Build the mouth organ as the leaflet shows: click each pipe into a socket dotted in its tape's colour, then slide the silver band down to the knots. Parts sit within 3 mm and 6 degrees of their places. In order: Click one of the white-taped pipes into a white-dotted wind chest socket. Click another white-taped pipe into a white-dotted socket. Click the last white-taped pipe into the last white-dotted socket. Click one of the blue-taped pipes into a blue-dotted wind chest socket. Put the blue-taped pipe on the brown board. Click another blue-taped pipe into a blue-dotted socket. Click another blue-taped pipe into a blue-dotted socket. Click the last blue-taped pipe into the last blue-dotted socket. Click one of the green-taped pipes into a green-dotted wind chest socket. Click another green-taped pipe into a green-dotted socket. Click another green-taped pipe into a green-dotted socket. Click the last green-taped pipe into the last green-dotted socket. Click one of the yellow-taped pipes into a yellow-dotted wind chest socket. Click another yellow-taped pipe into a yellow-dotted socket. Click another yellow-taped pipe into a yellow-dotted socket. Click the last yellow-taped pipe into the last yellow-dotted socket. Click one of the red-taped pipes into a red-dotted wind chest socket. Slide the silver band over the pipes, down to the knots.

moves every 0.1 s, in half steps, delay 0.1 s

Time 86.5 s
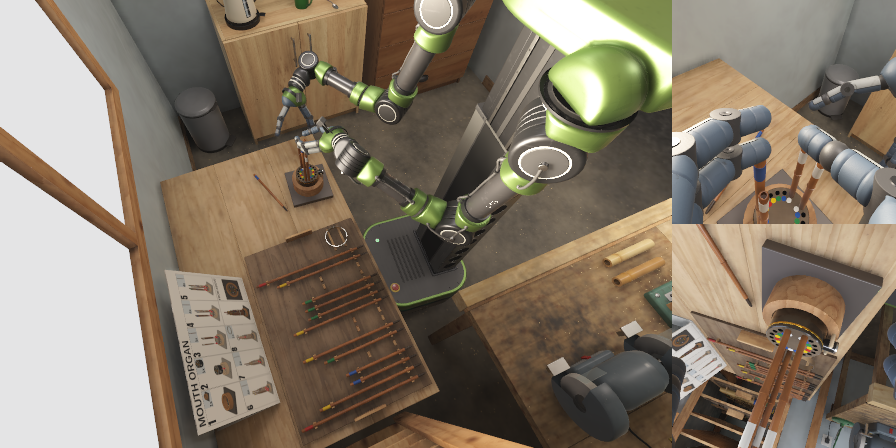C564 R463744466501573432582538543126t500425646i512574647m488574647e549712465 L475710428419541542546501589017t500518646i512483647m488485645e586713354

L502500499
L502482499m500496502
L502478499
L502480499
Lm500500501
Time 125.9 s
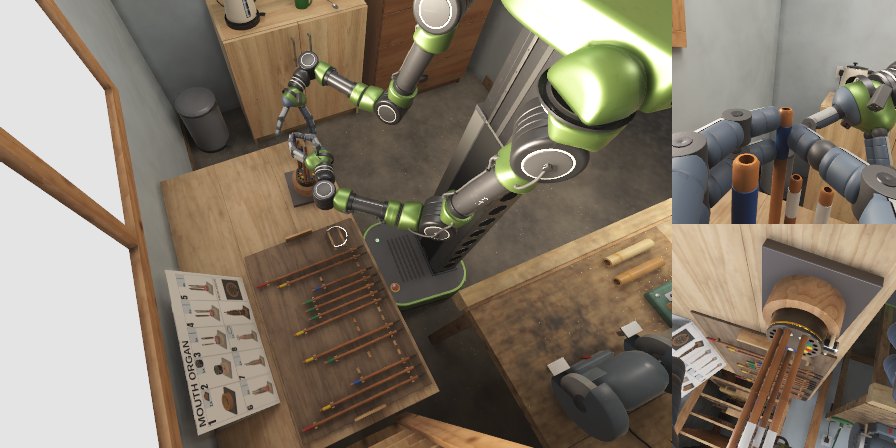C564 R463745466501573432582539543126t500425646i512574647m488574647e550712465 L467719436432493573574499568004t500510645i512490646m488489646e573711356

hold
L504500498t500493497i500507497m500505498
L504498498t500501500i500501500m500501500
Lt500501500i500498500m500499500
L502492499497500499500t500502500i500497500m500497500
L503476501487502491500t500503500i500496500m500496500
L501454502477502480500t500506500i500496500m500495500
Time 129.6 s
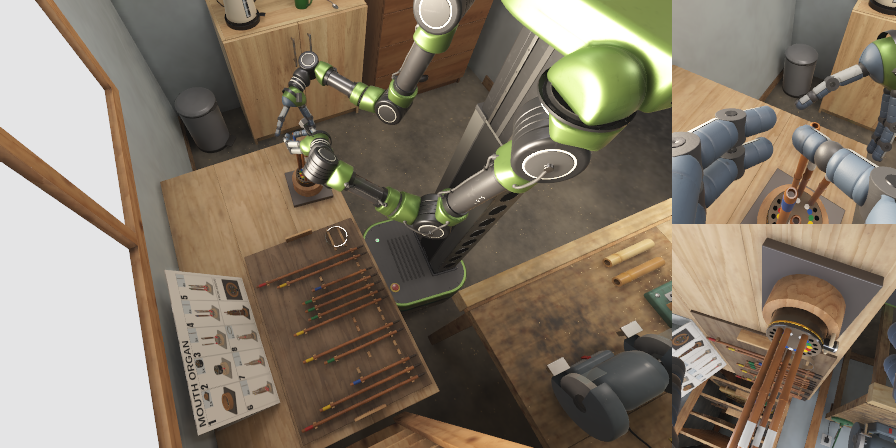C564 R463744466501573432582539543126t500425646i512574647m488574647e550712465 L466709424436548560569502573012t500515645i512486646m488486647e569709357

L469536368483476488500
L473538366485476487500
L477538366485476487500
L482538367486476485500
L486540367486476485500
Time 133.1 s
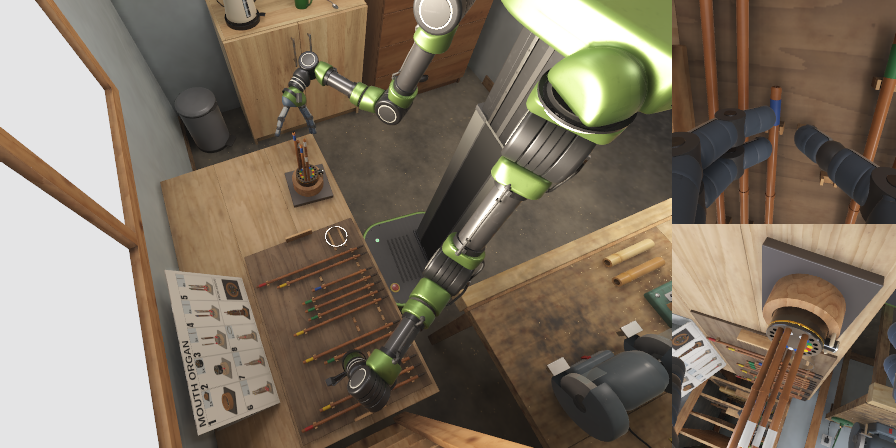C564 R463744465501573432582539543126t500425646i512574647m488574647e550712465 L515772256505599486463515592013t500516645i512486646m488485647e571705316

L498520492
hold
hold
hold
hold
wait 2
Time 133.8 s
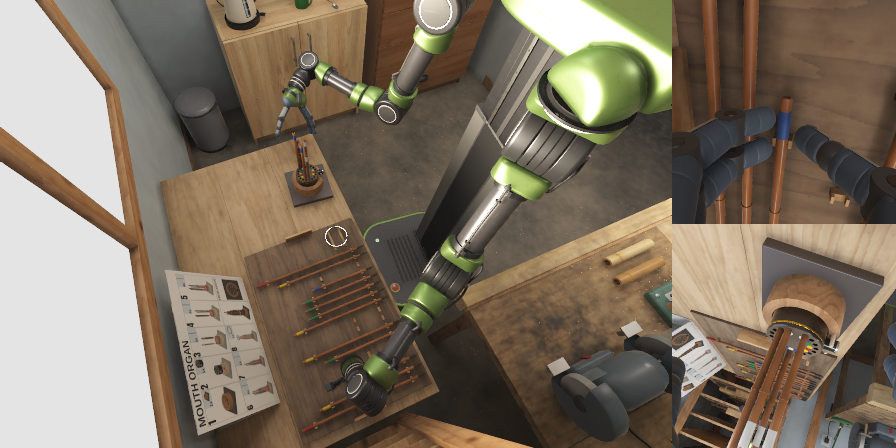C564 R463744465501573432582539543126t500425646i512574647m488574647e550712465 L514775255506599486462516591013t500516645i512486646m488485647e570704315

L499500503
hold
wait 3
L504506500
L505516497
L505524497499500503500
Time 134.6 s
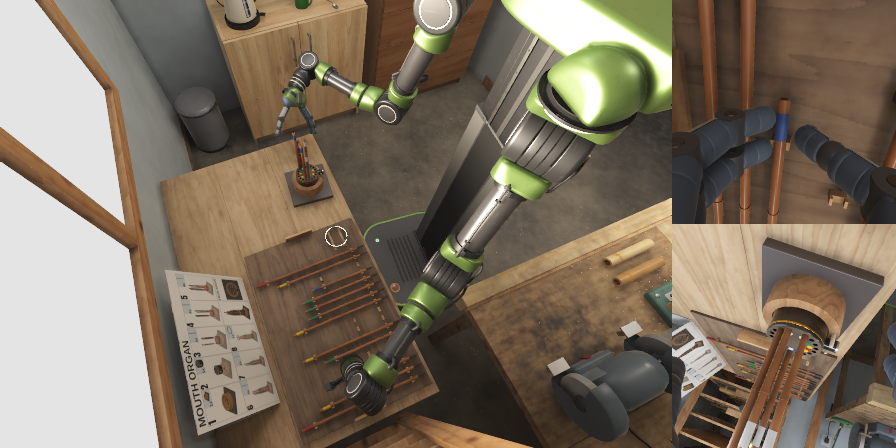C564 R463744465501573432582539543126t500425646i512574647m488574647e550712465 L514776255506599486462516591013t500516645i512486646m488485647e570703314

L505528496
L504524498
L504518498
L502510499
hold
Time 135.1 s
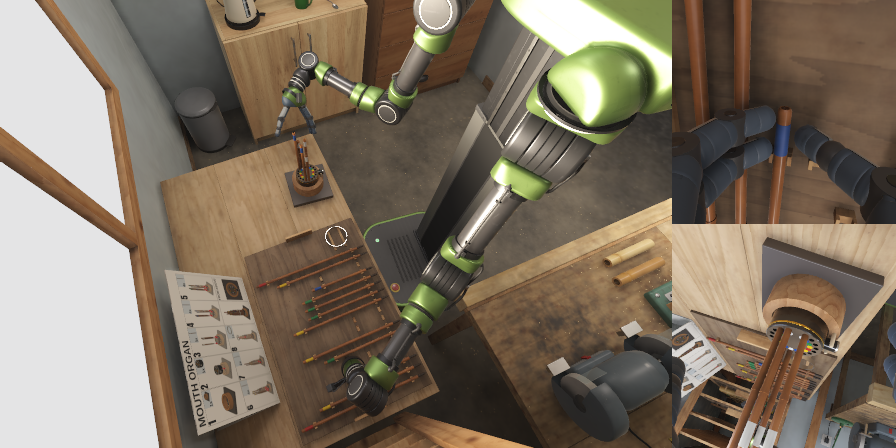C564 R463744465501573432582539543126t500425646i512574647m488574647e550712465 L515781255505599485462516591013t500516645i512486646m488485647e570703314

hold
hold
Lt500496500i500504500m500505500
L503500501t500495500
Lt500495500i500505500m500506500
Li500505500m500503500
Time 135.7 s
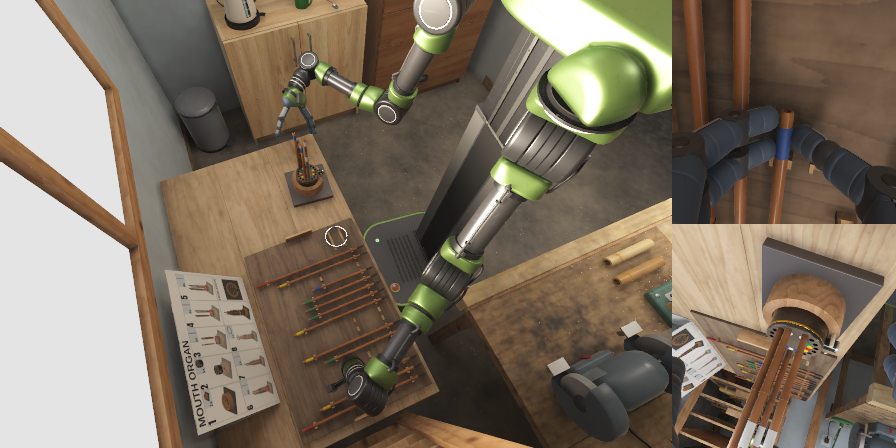C564 R463744465501573432582539543126t500425646i512574647m488574647e550712465 L515781255505599485462516591007t500512646i512489647m488489647e570703313

L501492502t500497499i500502499m500503499
L501482502t500491496i500506497m500507497
L501468502t500486493i500510495m500512494
L503460501t500485492i500511495m500512494
L503468501i500511495
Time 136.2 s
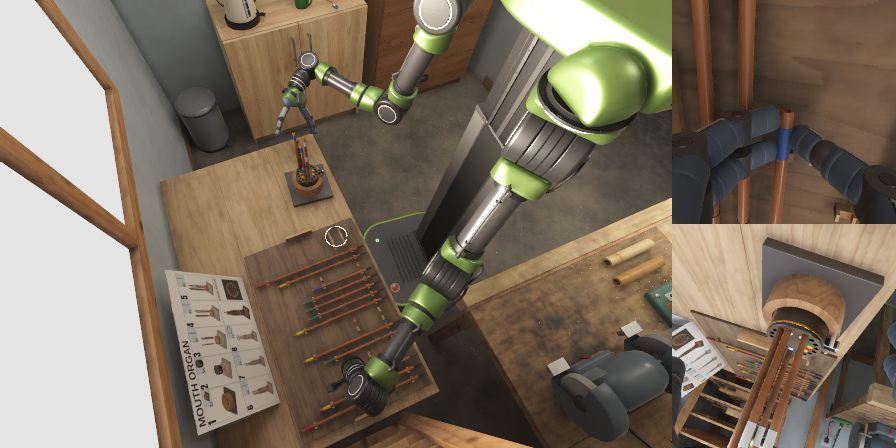C564 R463744465501573432582539543126t500425646i512574647m488574647e550712465 L515778255505599485462516591004t500511645i512490646m488490647e570703314

L503480501t500486494m500512495
hold
hold
hold
L499484503494504501500
L496468511486506503500
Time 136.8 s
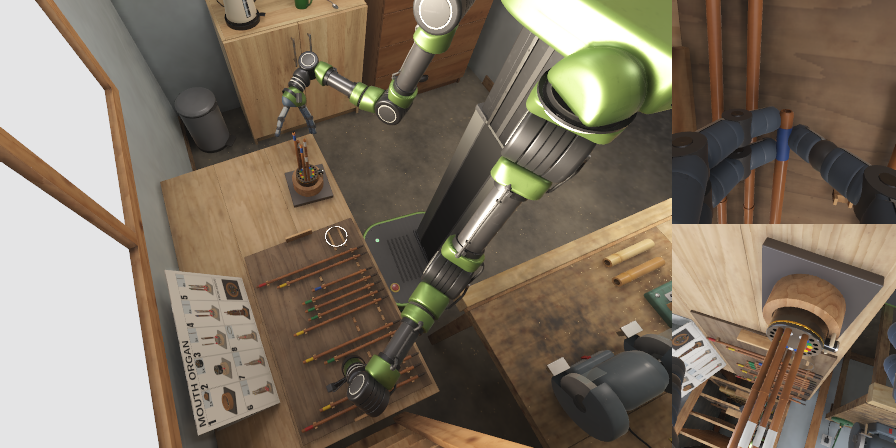C564 R463744465501573432582539543126t500425646i512574647m488574647e550712465 L515775255505599485462516591004t500511645i512490646m488490647e571704315

L491442531480510510500
L483422557477512516500
L478410582477514522500
L472408603481514525500
L471414614486514527500
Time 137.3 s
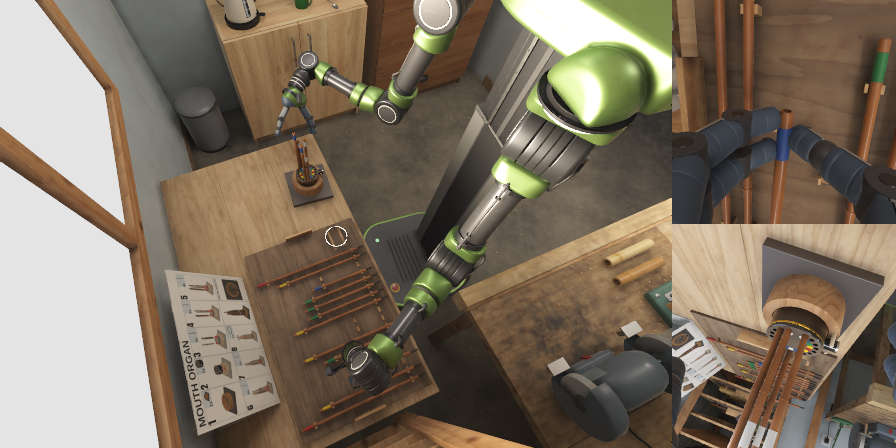C564 R463744465501573432582539543126t500425646i512574647m488574647e550712465 L511762264495596472467525591004t500511645i512490646m488490647e579710329

L470418621491514527500
L469424624493514528500
L469428628495514527500
L470432630496514529500
L473434633499514530500
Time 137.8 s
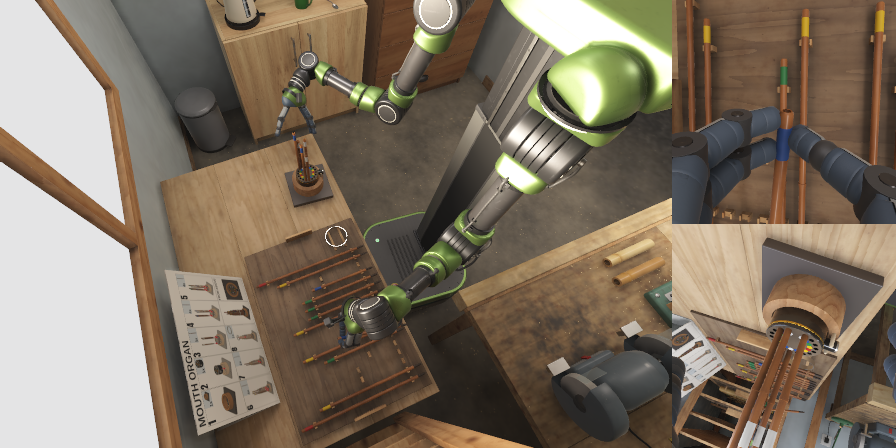C564 R463744465501573432582539543126t500425646i512574647m488574647e550712465 L504746288475591467471526592004t500511645i512490646m488490647e590714344

L476438634501514529500
L476440634503514530500
L476442634503514530500
L477446636504516531500
L480448637506516530500
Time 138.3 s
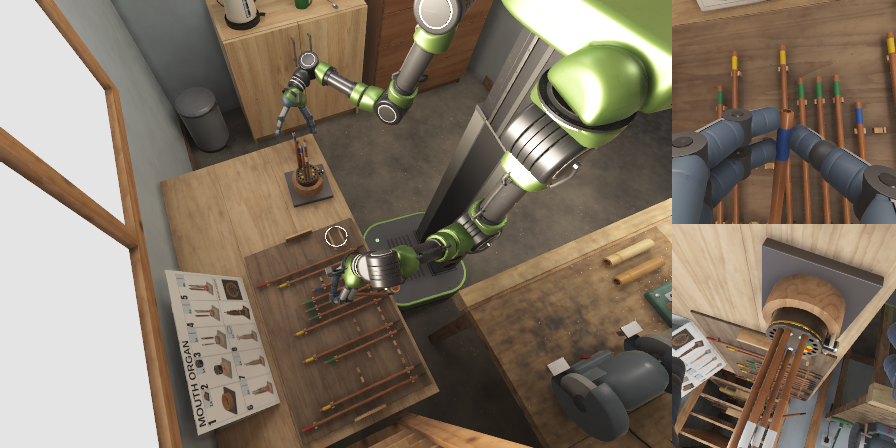C564 R463744466501573432582539543126t500425646i512574647m488574647e550712465 L499735313456584469475521594004t500511645i512490646m488490647e600714350

L482450638508518530500
L482450638508518530500
L482454638509518531500
L482456638509520531500
L482458638509522533500
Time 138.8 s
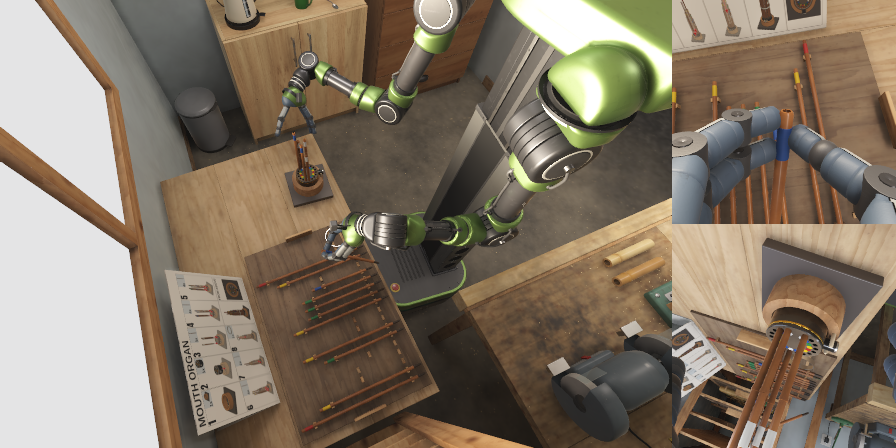C564 R463744466501573432582539543126t500425646i512574647m488574647e550712465 L494724344435573480483512598004t500511645i512490646m488490647e613712351

L485460638511522532500
L485464638511524532500
L485466638511524532500
L485470638512526534500
L484474637512528534500
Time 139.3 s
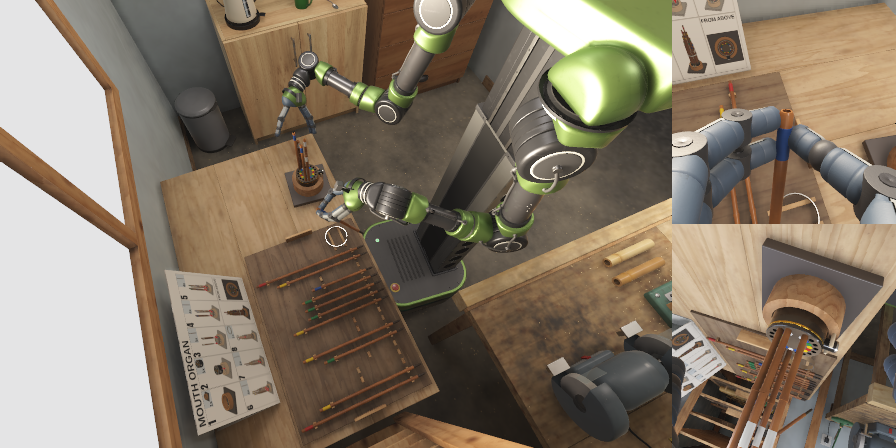C564 R463744466501573432582539543126t500425646i512574647m488574647e549712465 L490715372419558496497503600004t500511645i512490646m488490647e617712345

L484476637512528534500
L483480635511530537500
L483482635511532537500
L483488630511532537500
L482490627510532535500
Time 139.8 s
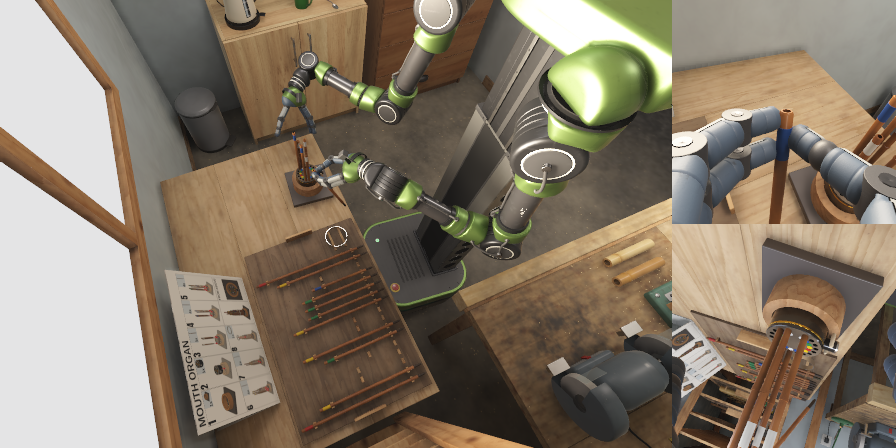C564 R463744466501573432582539543126t500425646i512574647m488574647e549712465 L487711401408536517517496599004t500511645i512490646m488490647e612713342

L481496621510532535500
L478500615509532533500
L478504606508532534500
L477506600507532532500
L478506588506530530500
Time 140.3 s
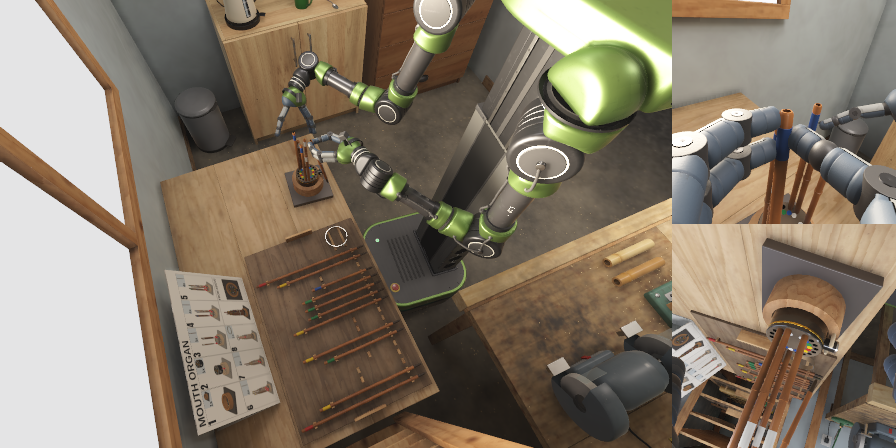C564 R463744466501573432582539543126t500425646i512574647m488574647e550712465 L483710425409513539539497592004t500511645i512490646m488490647e601714346

L480506574506526526500
L485506556503520521500
L489504541503514516500
L494502525
hold
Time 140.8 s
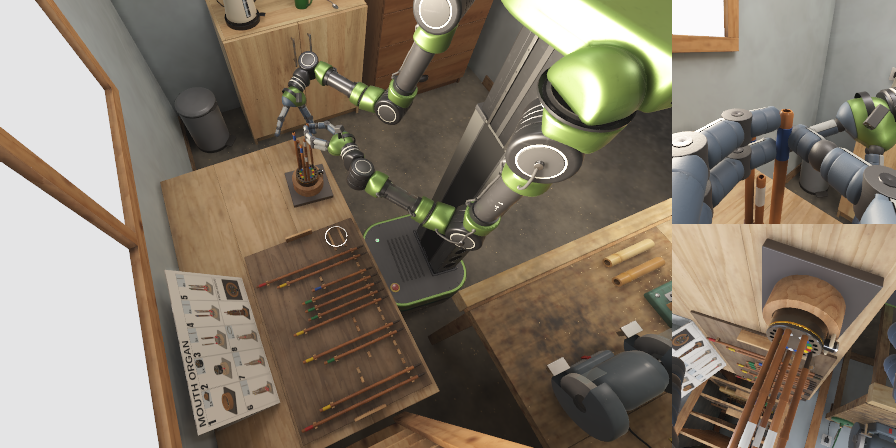C564 R463744466501573432582539543126t500425646i512574647m488574647e550712465 L479711439415497552552501585004t500511645i512490646m488490647e592714351

hold
L503498501500502500500
hold
Lt500487495i500512495
hold
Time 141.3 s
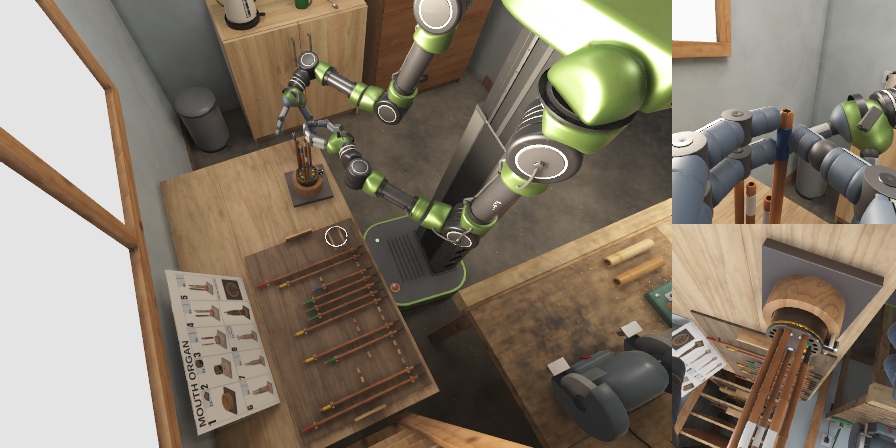C564 R463744466501573432582539543126t500425646i512574647m488574647e550712465 L479711440416496554554501584004t500511645i512490646m488490647e591714352

hold
L502500499
L500504500
L500506500
L502506499
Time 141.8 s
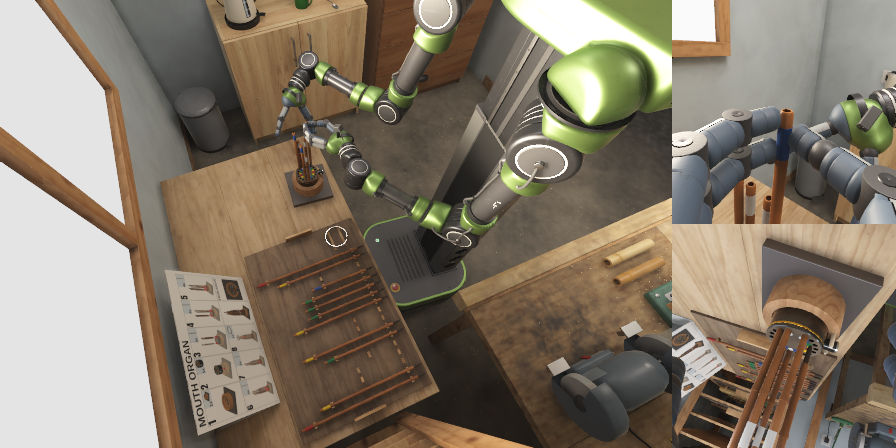C564 R463744466501573432582539543126t500425646i512574647m488574647e550712465 L478711440416496554554501584004t500511645i512490646m488490647e591714352

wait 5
L504498498
hold
hold
hold
L501500497
L501504497
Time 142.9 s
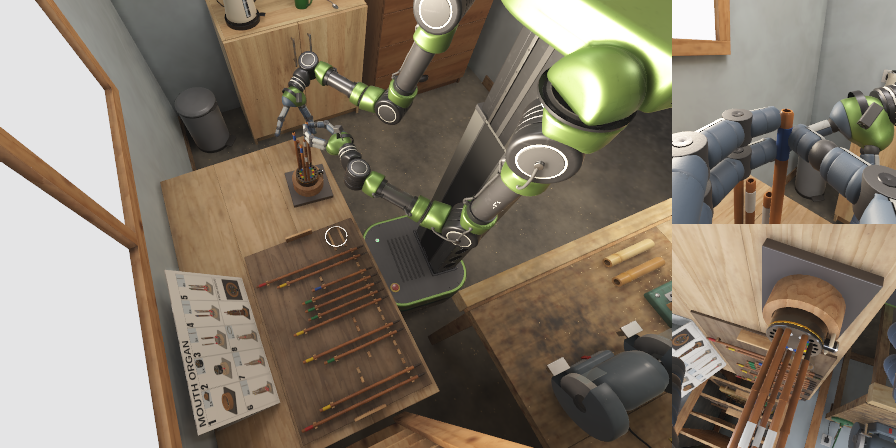C564 R463744466501573432582539543126t500425646i512574647m488574647e550712465 L478712440416496554554501584004t500511645i512490646m488490647e591714352

L501508497
hold
hold
L504500498
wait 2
L502508499
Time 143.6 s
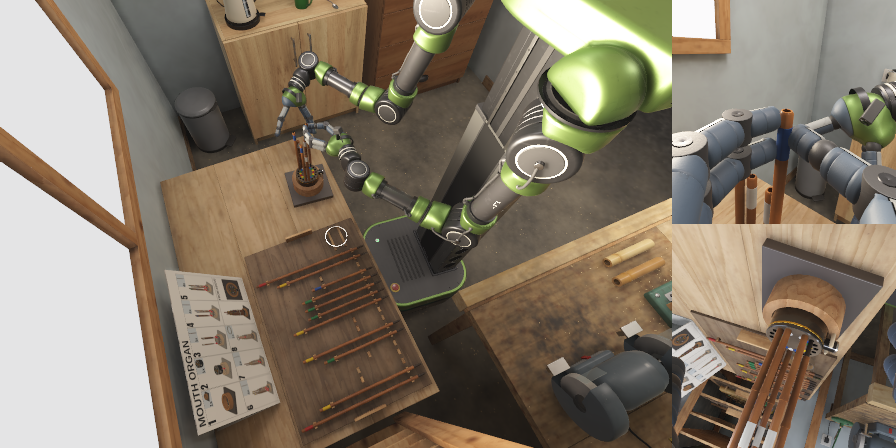C564 R463744466501573432582539543126t500425646i512574647m488574647e550712465 L478713440416496554554501584004t500511645i512490646m488490647e591714352

L501518497
L499526498502500499500
L498528496
L499522498
L499516498501500497500
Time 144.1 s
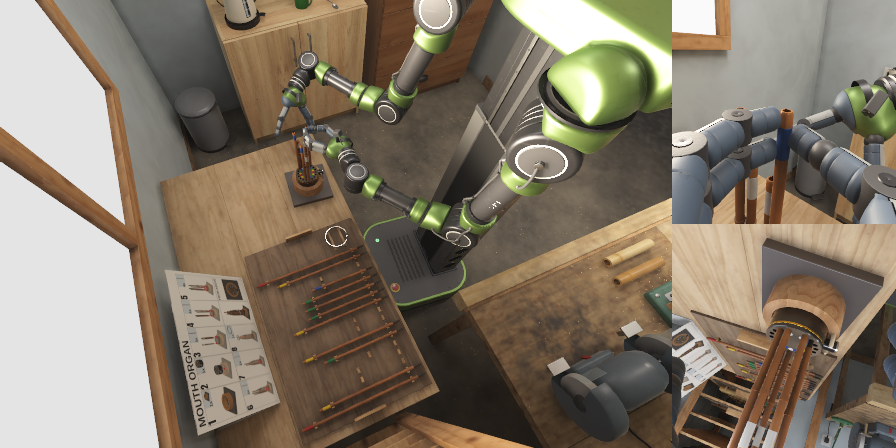C564 R463744466501573432582539543126t500425646i512574647m488574647e550712465 L478717440416496554554500584004t500511645i512490646m488490646e590714352

L501508497
hold
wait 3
Lt500490495i500509496m500509496
L502498499t500496499i500503499m500503499
L502496499t500501500i500499500m500499500
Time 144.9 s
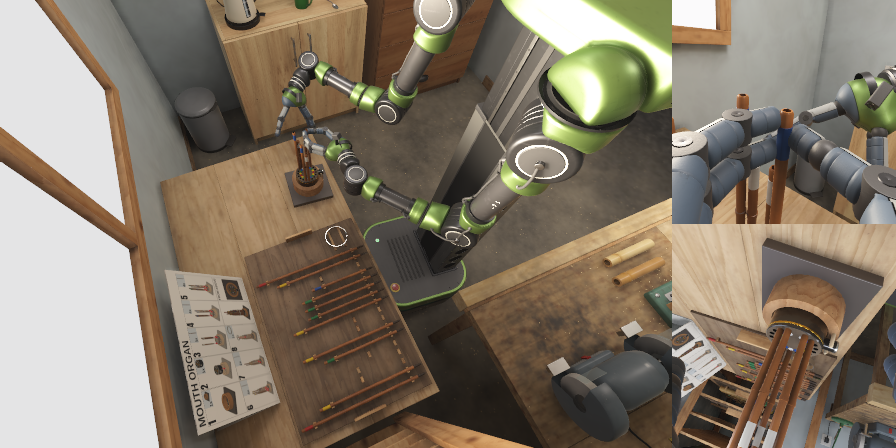C564 R463744466501573432582539543126t500425646i512574647m488574647e550712465 L478719440416497554554500584004t500511645i512490646m488490647e590714352

L503492501499500498500t500502500i500498500m500498500
L503476501492500488500t500503500i500497500m500497500
L501456502483500475500t500504500i500496500m500496500
L499440503476500465500t500505500i500495500m500495500
L496436502474500459500
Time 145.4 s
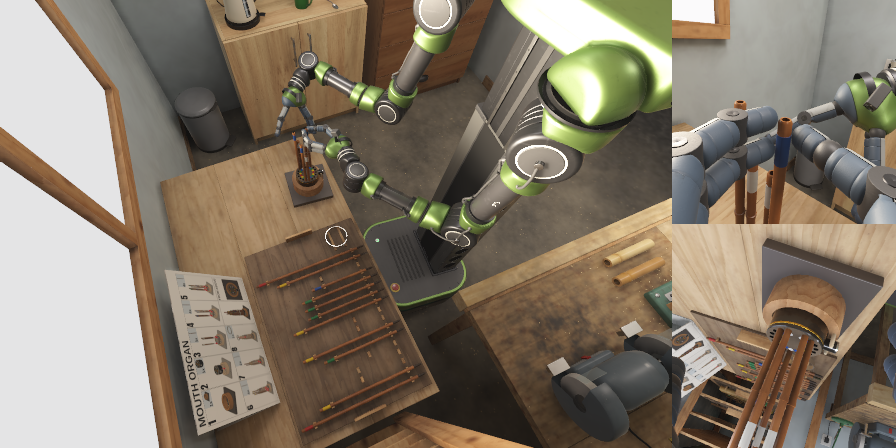C564 R463744466501573432582539543126t500425646i512574647m488574647e550712465 L478716440416504554554500584011t500515646i512487646m488487647e590714352

L499444507472498456500t500502500i500498500m500498500
L503456512473498458500
L508472516479498466500
L512488516486498476500
L510502511
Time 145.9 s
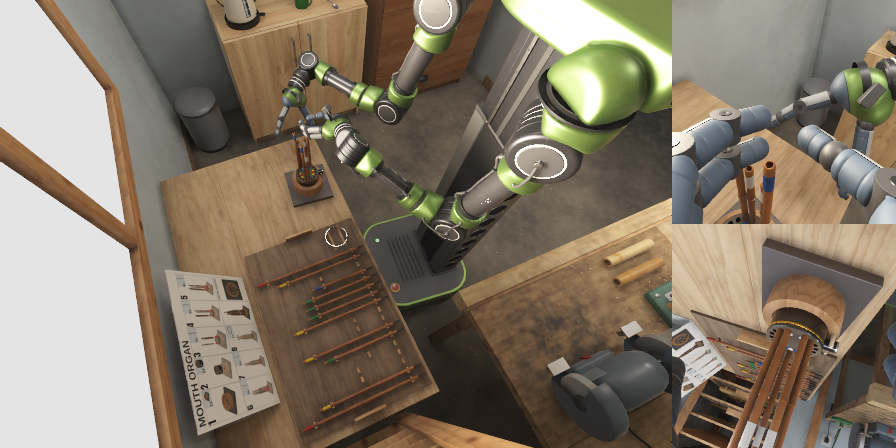C564 R463745466501573432582539543126t500425646i512574647m488574647e550712465 L478707443422538550554500584018t500518646i512483646m488483647e582712358

L507510505
L505520502
L504526500
L504528498
L504526498
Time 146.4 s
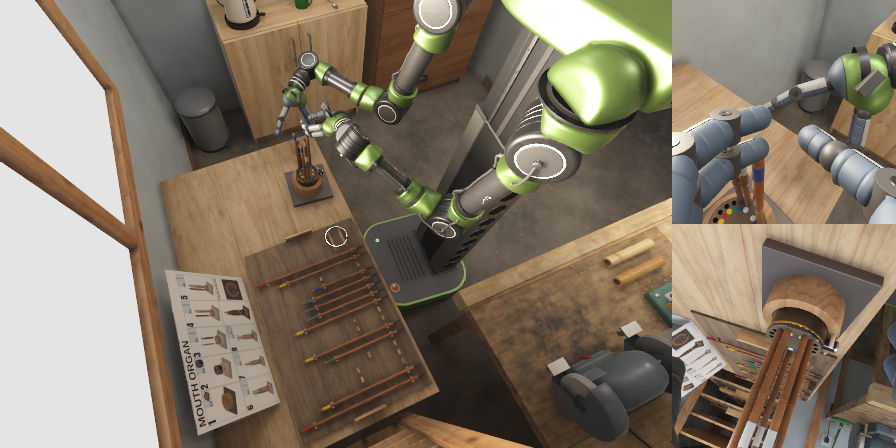C564 R463744466501573432582539543126t500425646i512574647m488574647e550712465 L479710444423542549553500584018t500518646i512483646m488484646e582712358

L504526498
L502520499m500497501
L502500499498500496500
L502480499m500495502
L502476499
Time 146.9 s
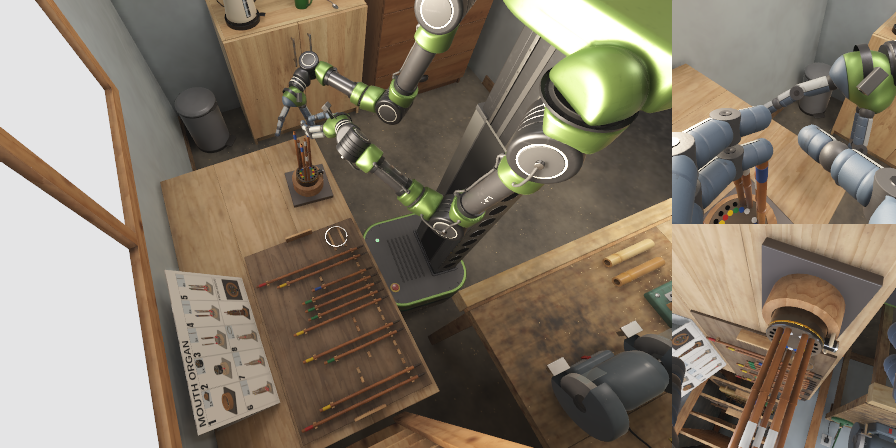C564 R463744466501573432582539543126t500425646i512574647m488574647e549712465 L479710444423541548553501585017t500518646i512483646m488485645e582712358

Lm500496502
Lm500500501
Lm500501500
Lm500502499
hold
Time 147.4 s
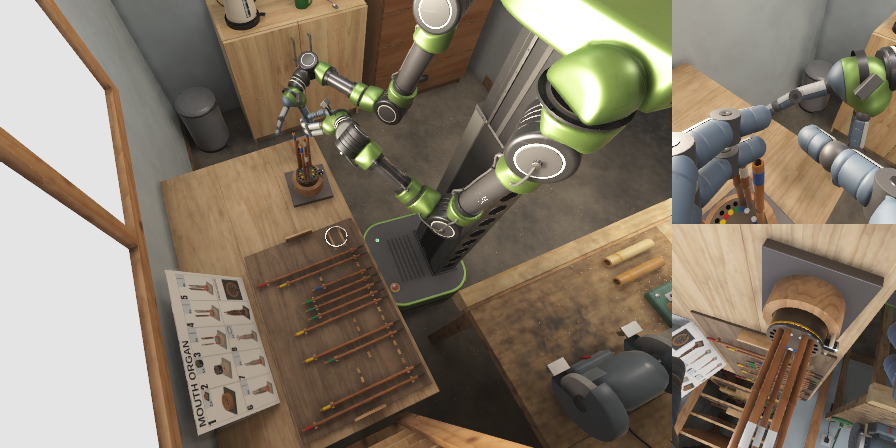C564 R463744466501573432582539543126t500425646i512574647m488574647e550712465 L479707444423542548553501585019t500518646i512483646m488482647e581712358

L505494493t500498499i500501500m500503499
L513488485499498498500t500493497i500505498m500506498
L521486470499494494500t500497499i500502499m500502499
L527492451497490486500t500494498i500505498m500505498
L527502427497484479500t500490496i500508497m500507497
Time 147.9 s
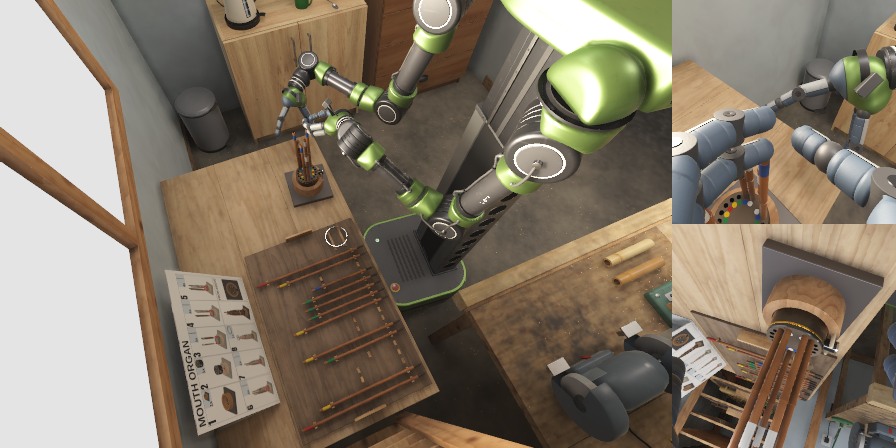C564 R463744466501573432582539543126t500425646i512574647m488574647e550712465 L480706441423544547552500585011t500514644i512486645m488486645e582712358

L525518405496478473500t500489495i500509497m500509497
L522532389494474470500t500504502i500497502m500497502
L518542382493474468500t500510505
L515548379493474468500i500493503m500493503
L512554378493474468500
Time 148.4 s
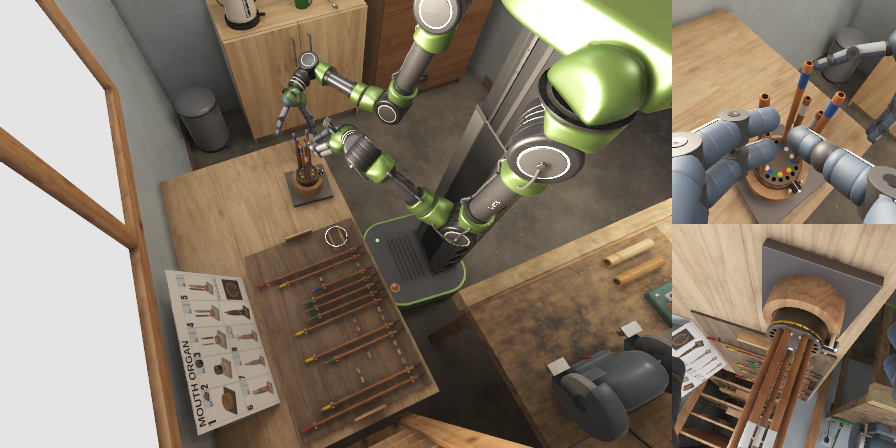C564 R463744466501573432582539543126t500425646i512574647m488574647e550712465 L485713419428562532536494593010t500514645i512487646m488487646e591714351

L510558379493474468500
L508562380494474470500
L507564381492474470500
L505566382492474470500
L503566383492474470500
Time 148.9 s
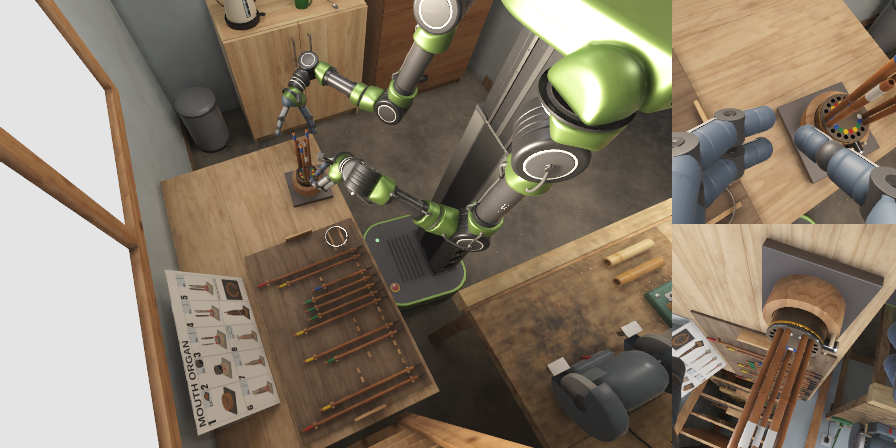C564 R463744466501573432582539543126t500425646i512574647m488574647e550712465 L486725394439577517518492598013t500516646i512486646m488486646e596714349

L503570383493474468500
L501570384493476468500
L501570384494476470500
L500572386492476470500
L500574386492474470500
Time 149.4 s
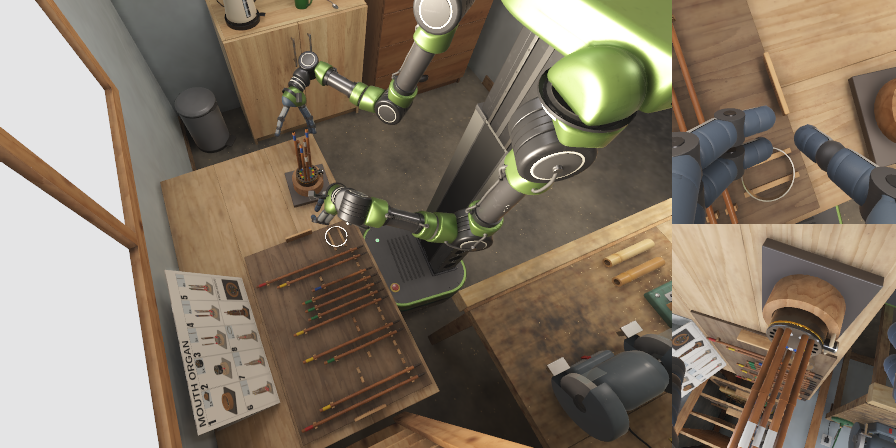C564 R463744466501573432582539543126t500425646i512574647m488574647e550712465 L486740370455589505499494600013t500516646i512486646m488486646e594714349

L499574387491474469500
L499576387493474468500
L498576390493474468500
L497578393491474469500
L496580395491474469500
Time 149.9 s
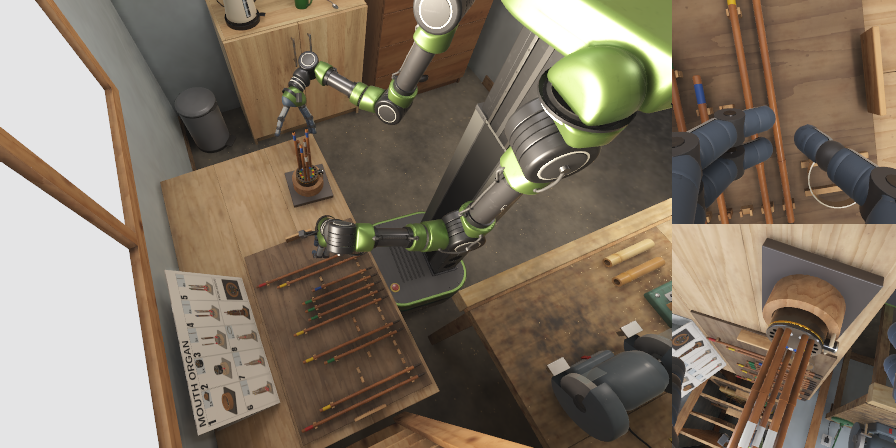C564 R463744466501573432582539543126t500425646i512574647m488574647e550712465 L485756348476597494481501598013t500516646i512486646m488486646e586713347

L497580397492472466500
L497576408493474468500
L499566425492476470500
L498554445493480477500
L499540465496484482500
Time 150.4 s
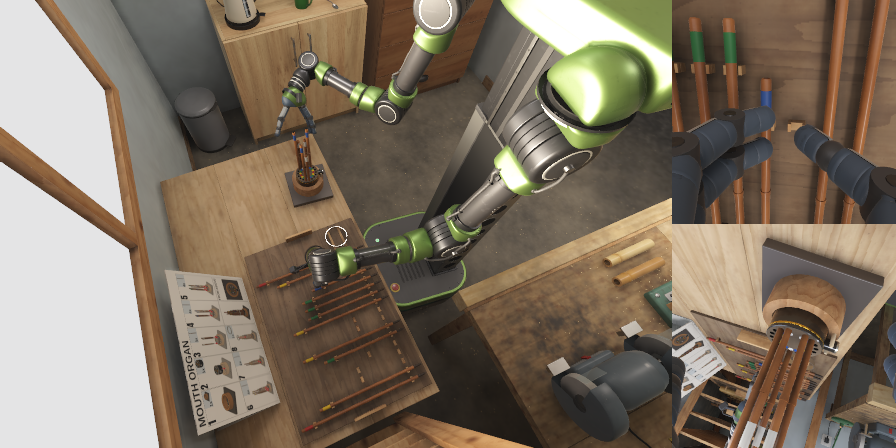C564 R463744465501573432582539543126t500425646i512574647m488574647e550712465 L485771330500599487466512593013t500516646i512486646m488486646e575711343

L500526482497488488500
hold
L501504497498498496500
L502500499
hold
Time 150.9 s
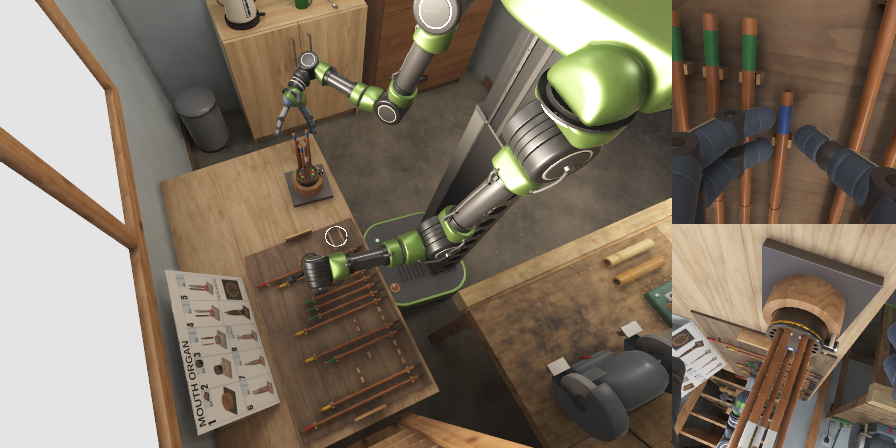C564 R463744466501573432582539543126t500425646i512574647m488574647e550712465 L484775328506599486462516591013t500516646i512486646m488486646e572710342

hold
hold
hold
L500500500
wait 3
L499508498503500501500
L497518495504500503500
L497522495
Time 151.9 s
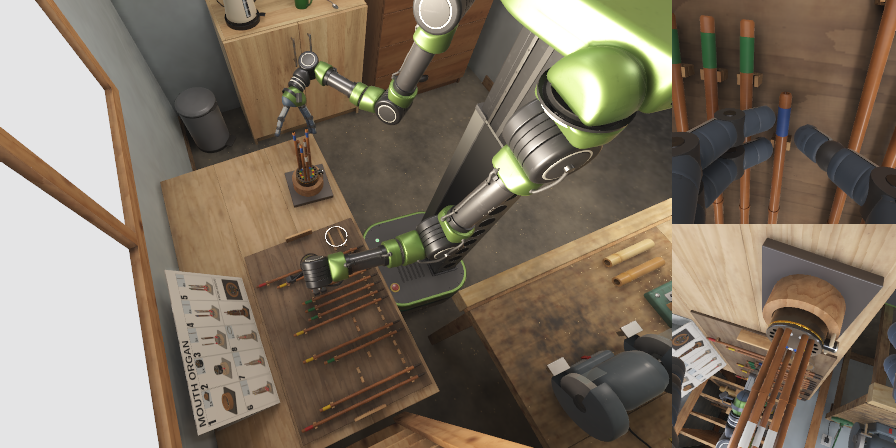C564 R463744466501573432582539543126t500425646i512574647m488574647e550712465 L484776328506599486462515591013t500516646i512486646m488486646e571710342

L500522496
L502518495
L503518496
L503514496
L504510498
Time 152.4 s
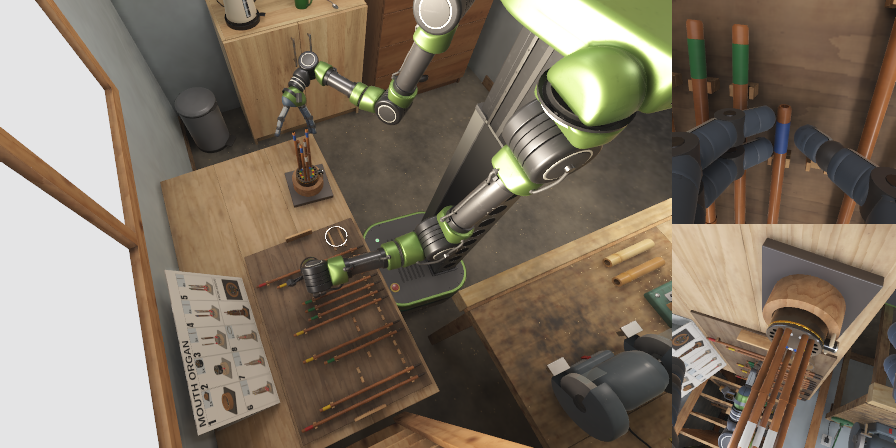C564 R463744466501573432582539543126t500425646i512574647m488574647e550712465 L484780327505599487462514591013t500516646i512486646m488486646e570710341

L504506498
hold
hold
hold
L502500499t500496500i500504500m500504500
Lt500495500
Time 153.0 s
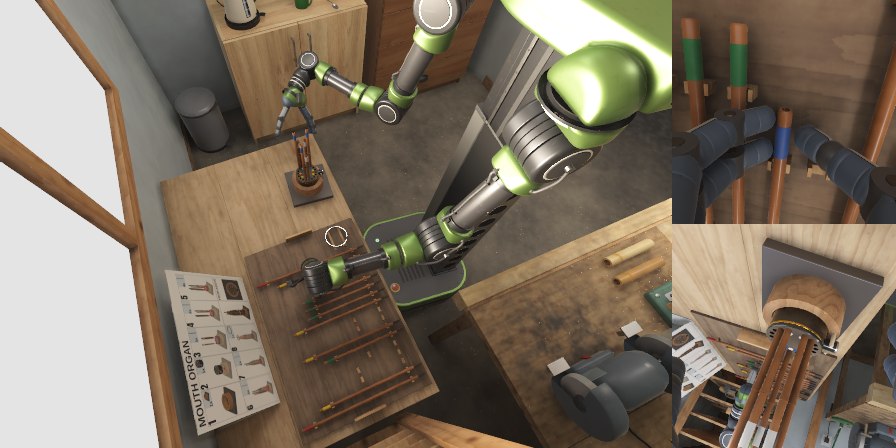C564 R463744466501573432582539543126t500425646i512574647m488574647e550712465 L484781327505599487462514591012t500515646i512486646m488486646e570710341

Lt500495500i500505500m500505500
Lt500495500i500499500m500499500
L500492500t500496498i500503499m500503499
L503482501t500491496i500507497m500507497
L502468499t500487493i500513495m500513495
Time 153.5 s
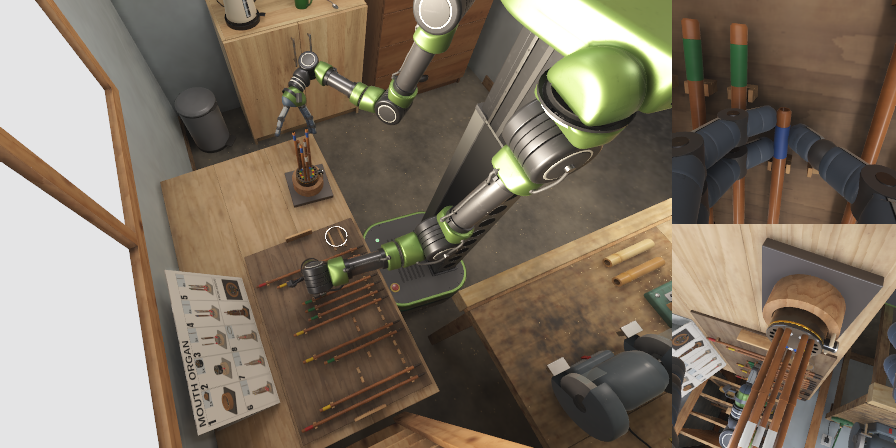C564 R463744466501573432582539543126t500425646i512574647m488574647e550712465 L484780327505599487462514591005t500510645i512488647m488488647e570710341

L503462501m500513494
L502468499t500487494i500513495m500513495
Lt500488494
hold
hold
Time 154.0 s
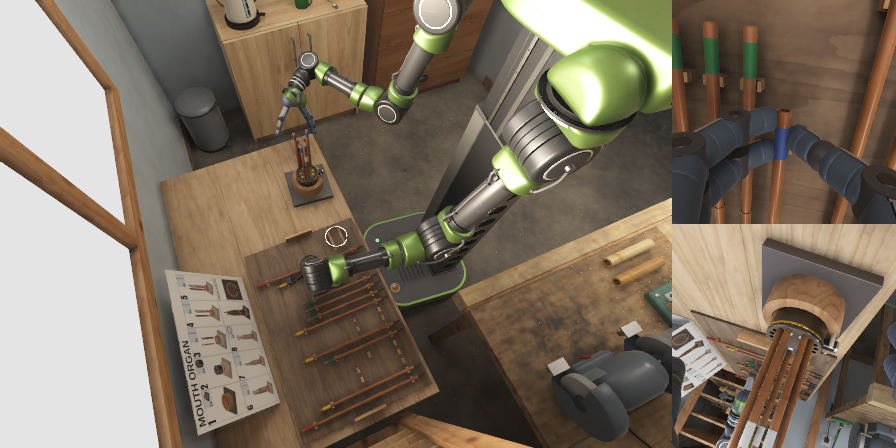C564 R463744466501573432582539543126t500425646i512574647m488574647e550712465 L484775327505599487462514591004t500510645i512489646m488489647e571710341

hold
L504478503501504506500
L503454507500506513500
L504422518501510524500
L506398530501512533500
L507386546501516539500
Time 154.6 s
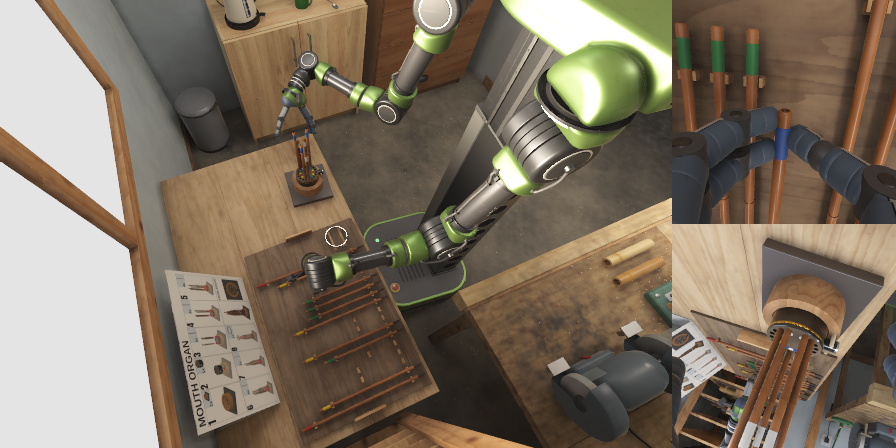C564 R463744465501573432582539543126t500425646i512574647m488574647e550712465 L484768328496599487464511593004t500510645i512489646m488489647e577712343

L507384556502516541500
L507388565500518542500
L506392573500518542500
L506396577501518544500
L507402583501518544500
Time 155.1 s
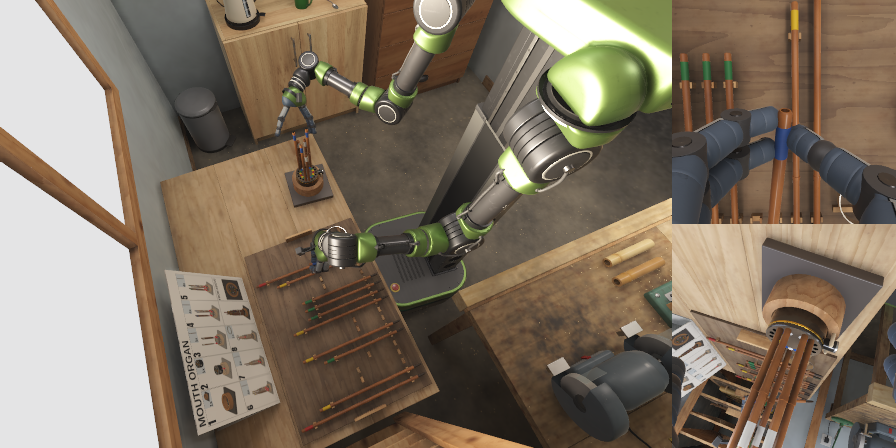C564 R463744466501573432582539543126t500425646i512574647m488574647e550712465 L484745341467594490474501596004t500510645i512489646m488489647e590714347

L508408585501518544500
L508412590502518546500
L507418592502518546500
L508424594502518546500
L507432597502520546500
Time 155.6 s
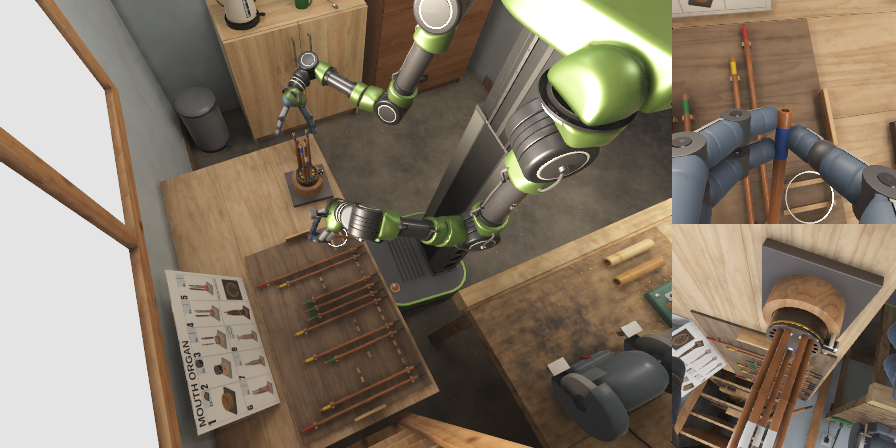C564 R463744466501573432582539543126t500425646i512574647m488574647e550712465 L484727359439579496487494599004t500510645i512489646m488489647e603714349

L508438598502520546500
L509444600502520546500
L510452602502518546500
L510458604500518547500
L510466607500518547500
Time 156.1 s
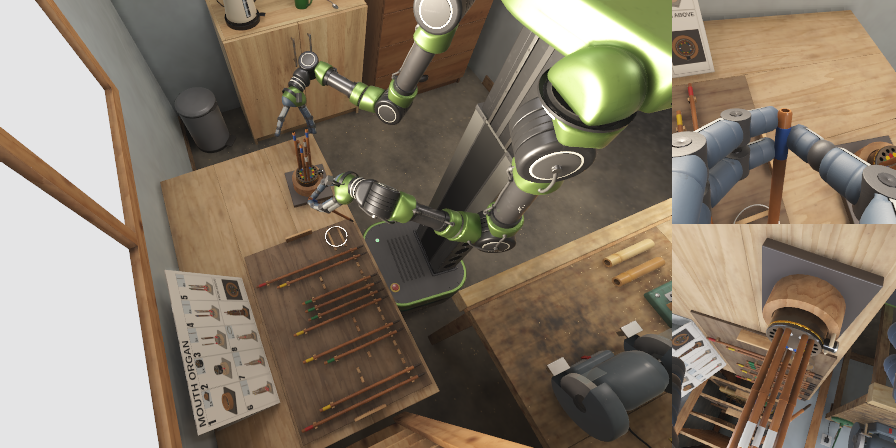C564 R463744466501573432582539543126t500425646i512574647m488574647e550712465 L485714379418556506502492600004t500510644i512489646m488489647e612713346

L509474609500520547500
L509482611502520546500
L511490615502520546500
L511496615502518546500
L511502615501518544500
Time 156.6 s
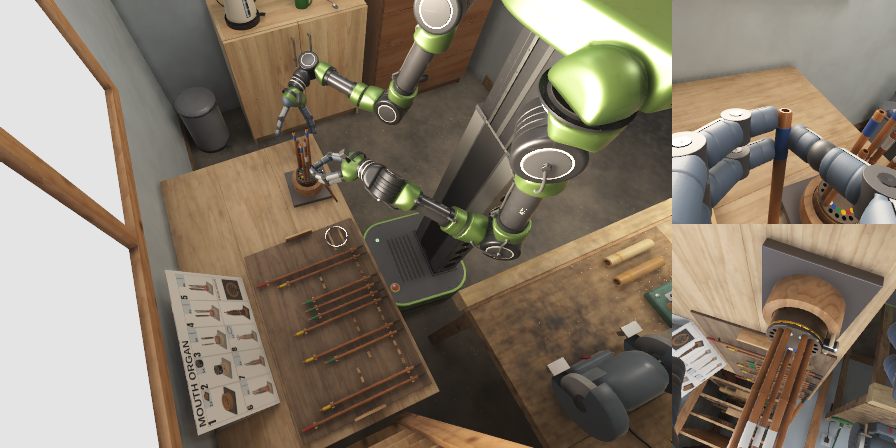C564 R463744466501573432582539543126t500425646i512574647m488574647e549712465 L486709400406531517516494599004t500510644i512489646m488489647e614712342

L510506608502518541500t500488495i500513494m500513494
L511508595501514533500
L509508578500512527500
L506506557501508520500
L507506541500506513500
